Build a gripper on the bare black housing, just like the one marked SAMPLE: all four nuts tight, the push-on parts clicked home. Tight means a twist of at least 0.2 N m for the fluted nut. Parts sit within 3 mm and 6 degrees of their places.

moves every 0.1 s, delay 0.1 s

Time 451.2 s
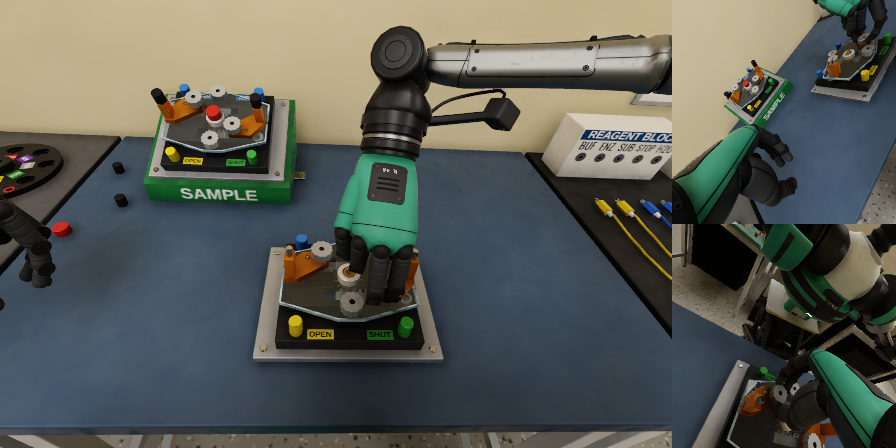C543 R514573304500600496483496401021t514528624i524565625m506564625r490542556l478541551e587511294 L425565294500600500458500409021t515472625i524435626m506436626r490460566l478461560e374555209 E484532

R499500500500444500500t500499500i500503501m500503500
R499499499500438500500t500498500i500503500m500503500e462494513
R499500499500437500500m500503500r500500502l501500501e467494509
R499499500501437500500e472489504
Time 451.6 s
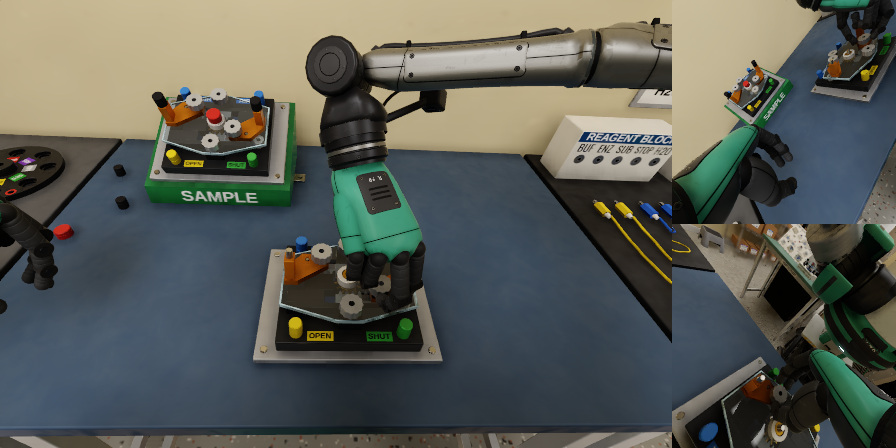C543 R514574304502600497548496412026t514526624i524568625m507567625r490541557l478541552e574510300 L425566294500600500458500409021t515472625i524435626m506436626r490460566l478461560e374555209 E484532

R499499499501450500500r500498503l501499504e479481498
R500499499500473499500r500498503
Rr500498503l500500503
Ri500501500r500500502l500500503
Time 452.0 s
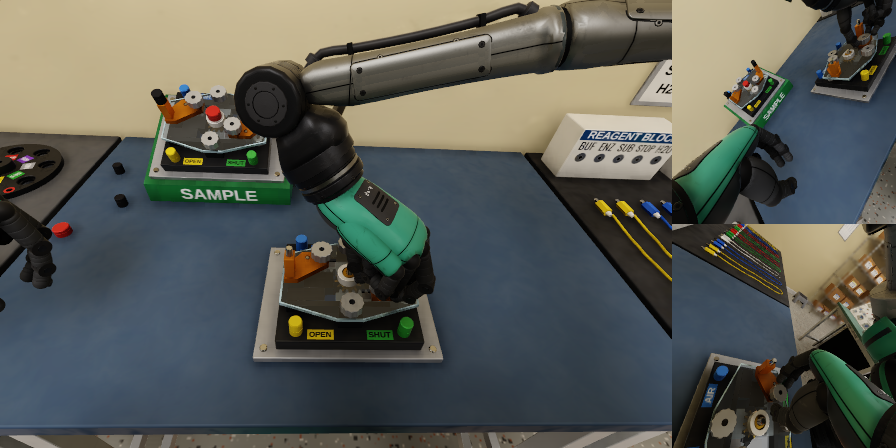C543 R514573304503600499592496461028t514525624i524569625m507569625r490540561l479540555e566505300 L425565294500600500458500409021t515472625i524435626m506436626r490460566l478461560e374555209 E484532

Rt501499500r500500502l500500502
Rr500500502l500500502
Rt500502500i500498500m500498500r500501503l500499502
R500500499500501500500t500504500i500496500m500495500
